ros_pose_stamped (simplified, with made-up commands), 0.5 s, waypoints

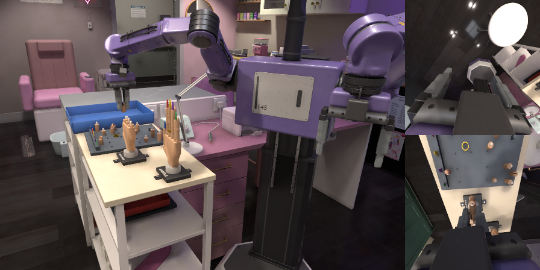R 337 -527 186, 2 4 -100, -89 45 0, 16. L 505 248 244, 0 0 -100, 0 -100 0, 94. Base. Camera 1115 268 475, -81 -47 -35, -51 86 2
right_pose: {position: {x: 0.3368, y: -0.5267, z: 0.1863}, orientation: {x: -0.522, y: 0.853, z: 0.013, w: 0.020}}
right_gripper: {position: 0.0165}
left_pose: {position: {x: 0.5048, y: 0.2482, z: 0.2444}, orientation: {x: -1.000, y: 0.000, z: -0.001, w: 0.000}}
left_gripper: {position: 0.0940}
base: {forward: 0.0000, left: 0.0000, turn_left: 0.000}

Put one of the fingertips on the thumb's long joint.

right_pose: {position: {x: 0.3416, y: -0.5225, z: 0.1676}, orientation: {x: -0.493, y: 0.870, z: 0.013, w: 0.023}}
right_gripper: {position: 0.0000}
left_pose: {position: {x: 0.5044, y: 0.2481, z: 0.2444}, orientation: {x: -1.000, y: 0.000, z: 0.000, w: 0.000}}
